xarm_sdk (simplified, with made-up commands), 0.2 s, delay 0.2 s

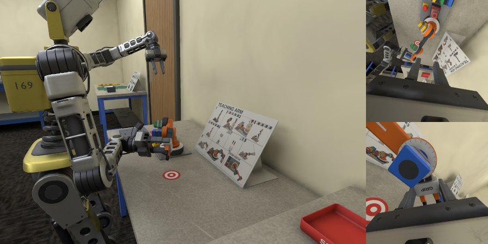R 366 -118 906, 87 -49 0, -25 -45 86, 55. L 466 268 1169, 2 -51 -86, 100 1 1, 32. Base. Camera 114 -857 1242, 38 88 -29, 92 -40 -1
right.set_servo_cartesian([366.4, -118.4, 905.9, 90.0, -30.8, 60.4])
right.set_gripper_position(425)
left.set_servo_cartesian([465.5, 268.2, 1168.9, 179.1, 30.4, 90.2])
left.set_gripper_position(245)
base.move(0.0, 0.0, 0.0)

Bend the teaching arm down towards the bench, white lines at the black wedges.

right.set_servo_cartesian([371.8, -108.8, 892.6, 89.4, -48.7, 60.8])
right.set_gripper_position(307)
left.set_servo_cartesian([465.4, 268.0, 1169.6, 179.0, 30.4, 90.2])
